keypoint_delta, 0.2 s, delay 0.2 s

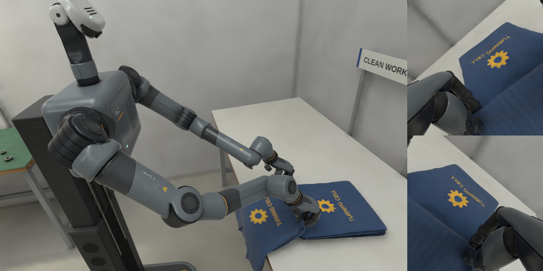R 289 763 621, -4 100 0, 99 4 12, 2, tips 18 34 124, 24 53 126, 6 52 125, -13 47 121. L 271 762 819, -4 100 -1, -99 -4 -10, 5, tips 13 -32 124, 24 -52 126, 6 -54 125, -13 -50 122. Base. Camera 1655, -5 51 86, 99 11 0

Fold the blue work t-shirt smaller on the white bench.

R512497500502500501493500500t501521492i499487494m500494497r500500500 L512498501505501501495500500t506478492i499512495m500508496r501502498 B500500500
